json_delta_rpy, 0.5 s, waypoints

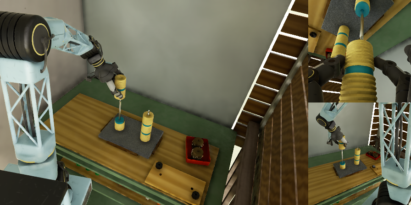R 611 -122 317, 14 -50 -85, 96 28 0, 51, tips 0 -39 175, 30 94 177, 0 36 178, -30 100 175. Camera -344 -345 1062, 77 3 -64, 13 -98 12

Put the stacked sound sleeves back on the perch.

{"arm": {"position": {"x": 4.8, "y": -2.6, "z": -14.7}, "rotation": {"roll": -0.3, "pitch": -0.4, "yaw": 0.1}, "grip": 0.24, "thumb": {"thumb_x": 0.0, "thumb_y": 17.5, "thumb_z": -3.9}, "index": {"index_x": 0.0, "index_y": -0.1, "index_z": 0.1}, "middle": {"middle_x": 0.0, "middle_y": -28.1, "middle_z": -8.1}, "ring": {"ring_x": 0.0, "ring_y": -0.3, "ring_z": 0.2}}}
